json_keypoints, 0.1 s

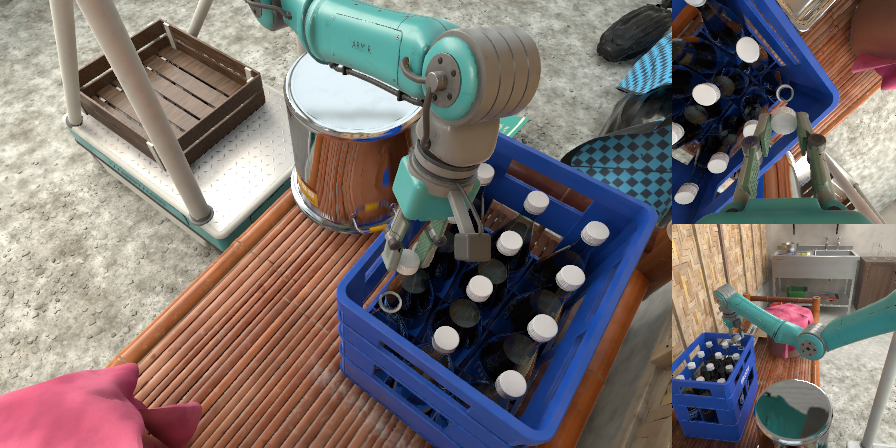R 991 -329 390, 0 -26 -97, -63 -75 20, 29. Camera 1089 -578 867, -34 41 -85, 79 62 -2
{"arm": {"points": [991.6, -298.1, 506.0, 1007.0, -310.8, 385.2, 975.7, -347.6, 395.1]}}

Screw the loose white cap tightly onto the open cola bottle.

{"arm": {"points": [991.7, -302.4, 495.5, 1005.6, -316.9, 375.1, 977.4, -350.1, 384.1]}}
